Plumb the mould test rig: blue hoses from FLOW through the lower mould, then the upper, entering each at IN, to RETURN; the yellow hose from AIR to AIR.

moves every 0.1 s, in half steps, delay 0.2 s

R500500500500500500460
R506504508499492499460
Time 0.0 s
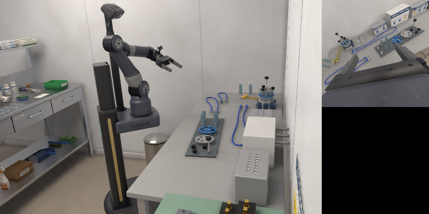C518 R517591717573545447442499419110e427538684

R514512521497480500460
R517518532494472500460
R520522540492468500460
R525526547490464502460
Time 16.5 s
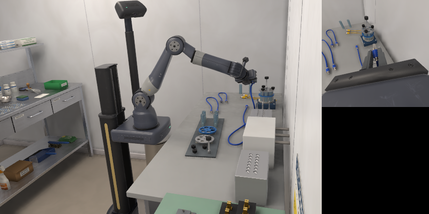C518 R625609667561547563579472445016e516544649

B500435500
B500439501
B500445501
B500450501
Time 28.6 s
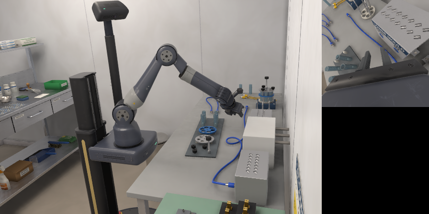C518 R596644634546568557571511431031e504550604

R535496604500480492500
R532496605500480492500
R534498603501480490500
R530498589501484490500
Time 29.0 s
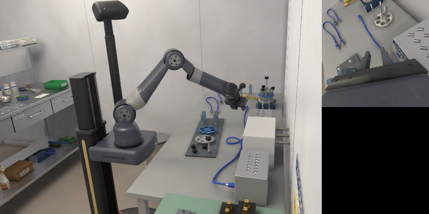C518 R604644658539567564582506443031e511558613

R521498570500488492500
R511496542500492494500
R505496515
R501496501501500499500
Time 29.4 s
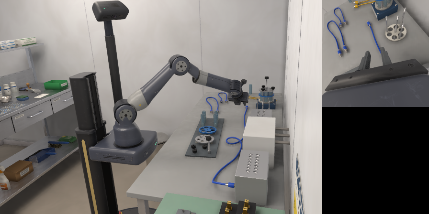C518 R611644678534565568589501454031e517567622

hold
hold
hold
hold
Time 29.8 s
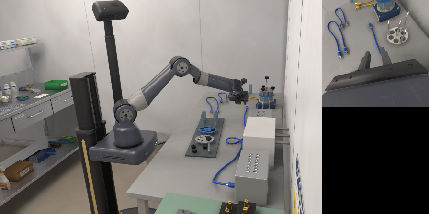C518 R612644680534564569590500456031e518568623

R496496496
hold
hold
hold
R499498499 B500504500
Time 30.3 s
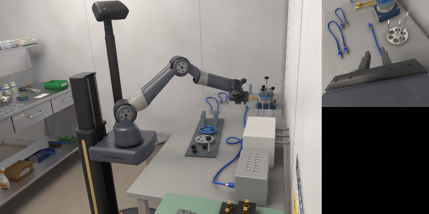C518 R611644679534564569590500456031e518568623

B500515500
B500530500
B500543500
B501552500
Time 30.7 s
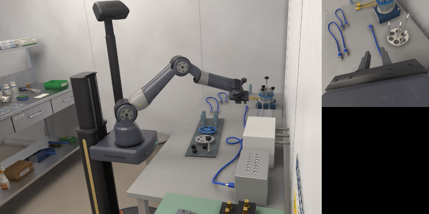C518 R613644683534564569590500456031e519568625

B501555500
B500553500
B500547500
R496496496 B500536500
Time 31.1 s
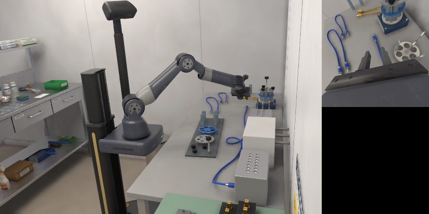C518 R621644705534564569590500456031e526568645

B500521500
hold
hold
hold
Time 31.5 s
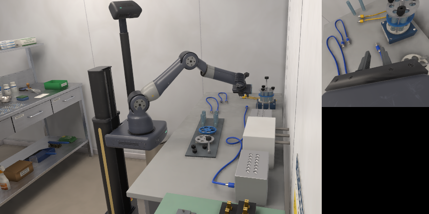C518 R626644717534564568590500456031e532568660

hold
hold
hold
hold
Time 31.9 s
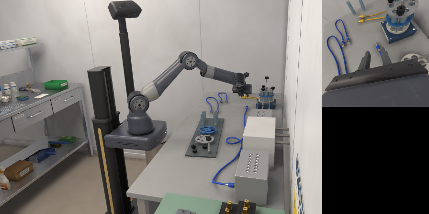C518 R625644717534564569590500456031e532568660

R499510499
R499526499
R497542500
R497550500
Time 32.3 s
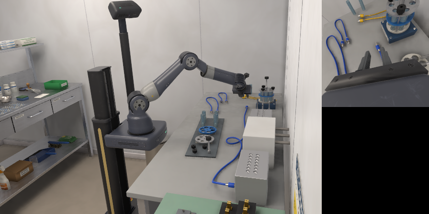C518 R626646717534564569590500456031e532568660

R499544501
R500530500
R499514499
hold
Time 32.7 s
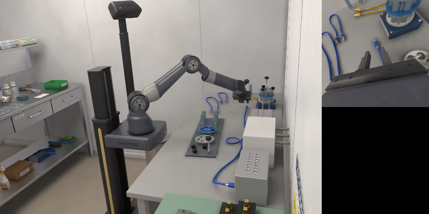C518 R626656717534564569590500456031e535573661

hold
hold
R502506510
R507516522500502500500
R513524531
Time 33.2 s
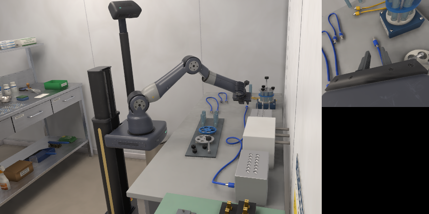C518 R626657717534564569590500456031e536574661

R516526533500504500500
R514526535
R513524533501504499500
R511520524
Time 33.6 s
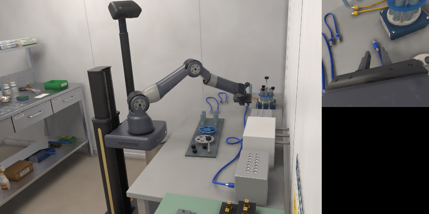C518 R629662723535565568589500454031e538581665

R508516518
R507514517
R505512515
R503506508
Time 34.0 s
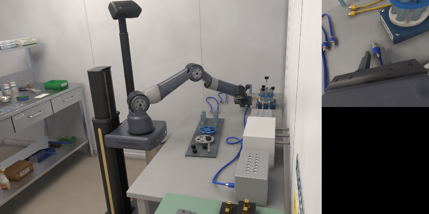C518 R632667729536564568588500453031e540588669

R499500501
hold
R499496499500500500469
hold
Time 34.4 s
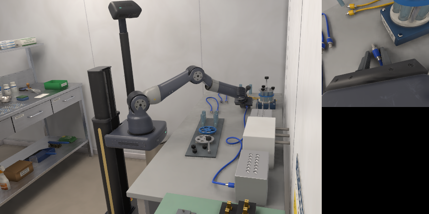C518 R633669731536564568588500453031e540591670

hold
hold
hold
hold
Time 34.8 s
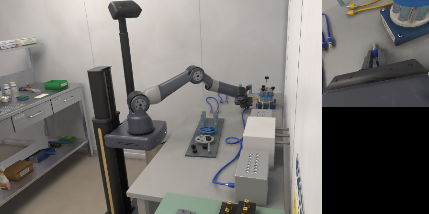C518 R633669731536564567588500453017e541591670

R496494499
R497474500
R497452500500500497500
R494430503498494490500
R493414507493488483500
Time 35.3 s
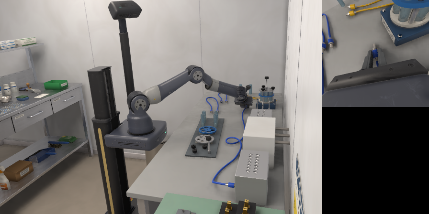C518 R633667731536564568588500453016e540590670

R490410505492486479500
R488422495492486476500
R485446460492496479500
R482474422491506486500
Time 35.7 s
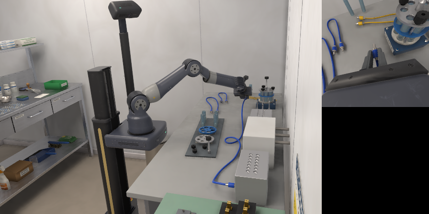C518 R632651732538563568591489459016e536579669

R481500399491514495500
R482518392492520500500
R483526390490524502500
R484526389492526503500
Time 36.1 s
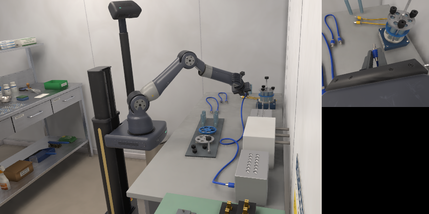C518 R629644718547562563588476458016e530566663

R489524387493530502500
R493520388494534503500
R496510402499534501500
R502500418503536500500
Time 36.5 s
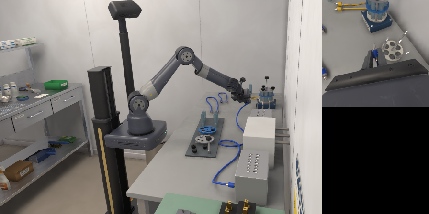C518 R626650694557566549578475443016e526559655

R504494433506536500500
R499492448507536501500
R488494460509538502500
R479496467510538504500
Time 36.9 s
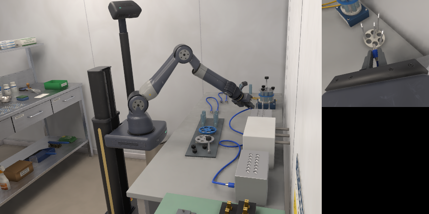C518 R626651676567566533560477424016e524556650

R467502473512536505500
R459506479512534505500
R455508484510534507500
R454510483510536507500
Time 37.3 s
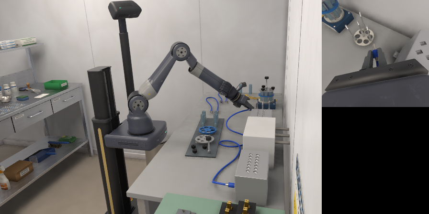C518 R623651668572566518537485408016e520552651

R458510478510536504500
R462506474509536502500
R467504468506538500500
R473504465504538498500
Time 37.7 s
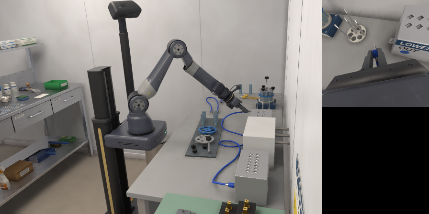C518 R614653664573568504512493401016e516549653

R477502463506538497500
R481502458504536496500
R485510454503532497500
R488520454503526497500
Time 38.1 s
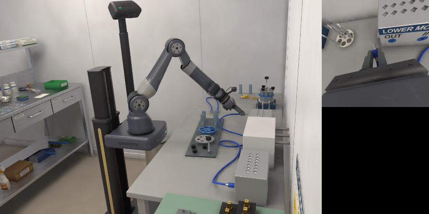C518 R608654657572568486483498401016e514548655

R494526459500514497500
R497526468
R498518482500500500500
hold
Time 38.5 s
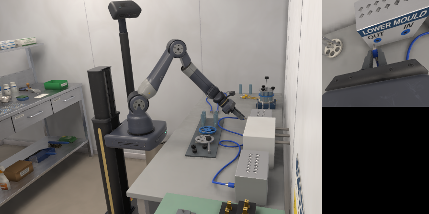C518 R606658648570566474465500406016e517550655

hold
hold
R506498497
R512496492
R515496489
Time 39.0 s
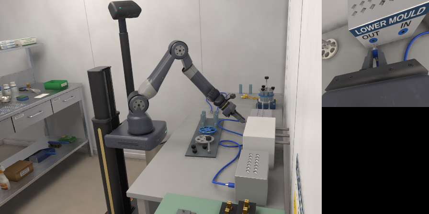C518 R606661646570566474465500406016e518551654

R515498492
R514498494
R512496495
R510496495
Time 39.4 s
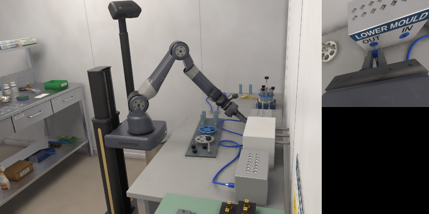C518 R609660644570567474465500406016e520552653

hold
hold
R514496494
R519496491
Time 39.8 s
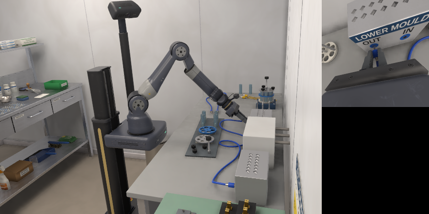C518 R610660644569567474465500406016e520553653

R525496490498500496500
R528496487
R533496487498500493500
R537496485
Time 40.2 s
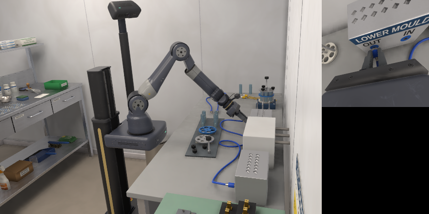C518 R611660643569567474465499406016e521553652

R537496485
hold
R521496492
R512496495498500496500
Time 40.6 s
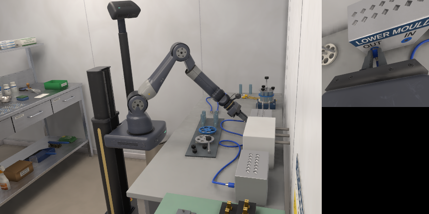C518 R612660643570567474465500406016e522554652

R503496497500500497500
R494496500
R494496500
R494496500500500500500
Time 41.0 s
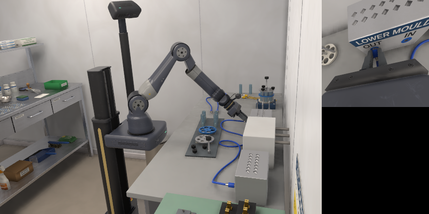C518 R612660643570567474465500406016e521554652

hold
hold
R494498500500500500515
hold
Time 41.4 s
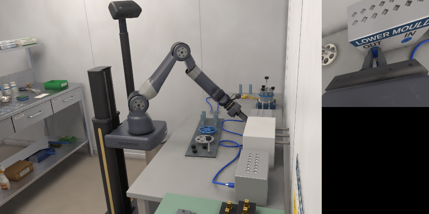C518 R612660643570567474465500406016e521553652

hold
hold
R496496499
R483484504
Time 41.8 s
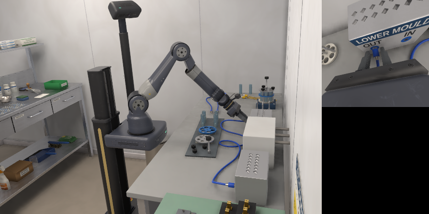C518 R612660643570567474465500406031e521553652

R469468510
R455450514501508496500
R450442514504516493500
R454442512505524491500
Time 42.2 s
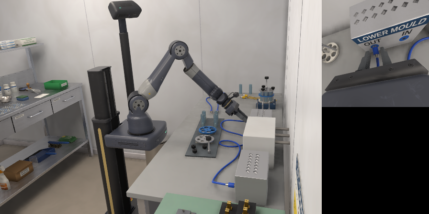C518 R609657644570567474465500406031e518550653

R462446509507530490500
R462454506507532490500
R458462505507534490497
R451472507507536493500
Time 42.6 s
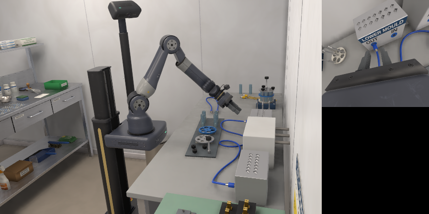C518 R599645647569563464450506414031e507542656

R445480510507536495500
R442486510506534500500
R437492510504536501500
R434496510504536501500
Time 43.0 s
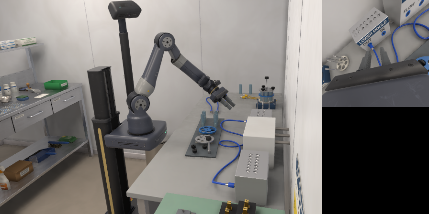C518 R589639649561562450430513430028e500539659

R434498510503536503500
R435500509502536504500
R437500510502536504500
R437500510502536504500
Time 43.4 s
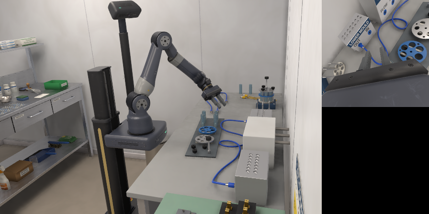C518 R575638652546564438414514451028e497538663

R437500510500536506500
R440500510500536508500
R441500509500536508500
R442500507498534509500
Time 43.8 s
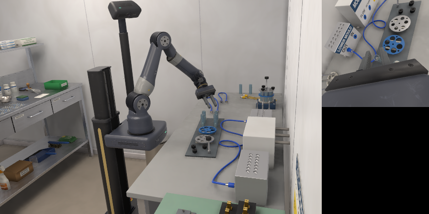C518 R561638654525565429404511476028e496539667

R444500509498534511500
R449500508498530511500
R459500503498526509500
R476498503497516506500
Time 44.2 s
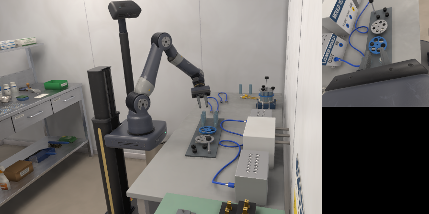C518 R549638657501565424400504502028e497540669

hold
R499500499
hold
hold
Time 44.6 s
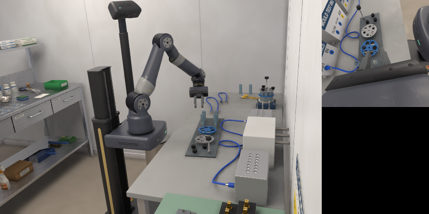C518 R543638658489564424401500515028e499541670

hold
hold
R500502497
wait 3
B500503500
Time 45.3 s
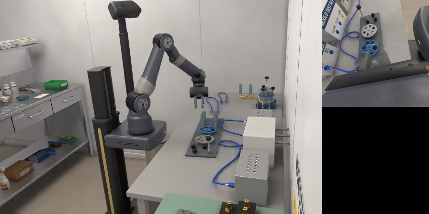C518 R543638658489564424401500515028e499541670

B500510500
B500522500
B500534500
B500544500
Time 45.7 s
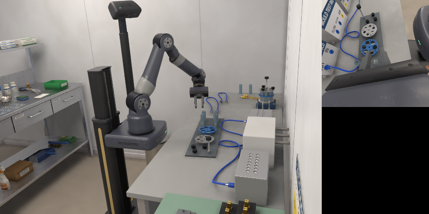C518 R544638659489564424401500515028e500541672

B501552500
B501558500
B500562500
B500565501
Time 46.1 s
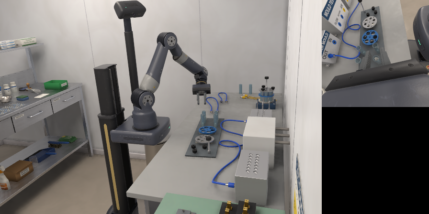C518 R550638676489564424401500515028e506541689

B500566501
R499498499 B501564500
B501559500
B501553500
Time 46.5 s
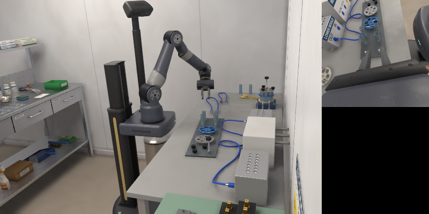C518 R560638703489564424401500514028e516541715

B500544500
B500535500
B500525500
B500513500
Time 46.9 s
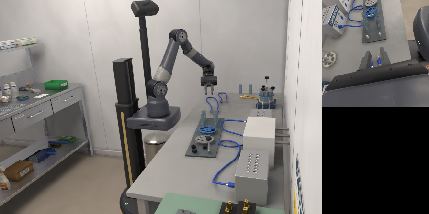C518 R569638725489564424401500514028e524541737

hold
hold
hold
hold
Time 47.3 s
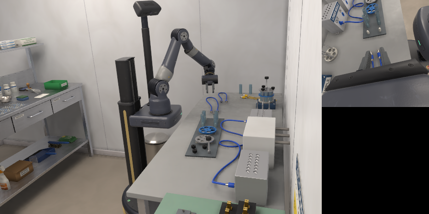C518 R571638731489564424401500514028e526541744

R499520501
R501544501
R502572504
R503586506
